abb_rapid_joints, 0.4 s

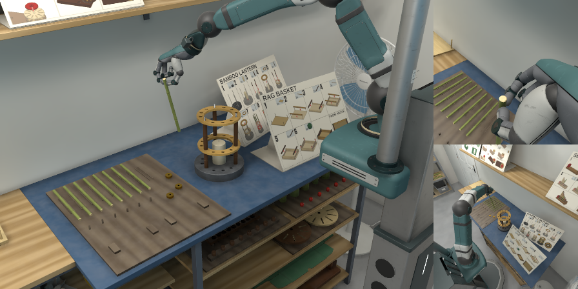R joints -37 25 89 25 30, 568 416 1252, -7 32 -94, 97 23 1, 0, tips 18 36 106, 20 56 108, 7 45 62. Torso joints 778. Base. Camera -541 1129 1764, 68 -56 -48, -64 -77 -2
MoveAbsJ [-36.7,25.3,88.5,24.8,29.8], vmax, fine, tool0;
g_MoveTo 0.0;
Set_thumb [18.0,36.0,106.0];
Set_index [20.0,55.8,108.1];
Set_middle [6.7,45.4,62.0];
Set_torso [777.8];
Set_base [0.0,0.0,0.0];

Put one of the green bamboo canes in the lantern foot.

MoveAbsJ [-33.5,17.2,97.2,22.9,34.2], vmax, fine, tool0;
Set_thumb [18.8,42.9,102.2];
Set_index [20.5,48.8,104.0];
Set_middle [6.8,45.3,61.4];
Set_base [-0.1,0.0,0.0];
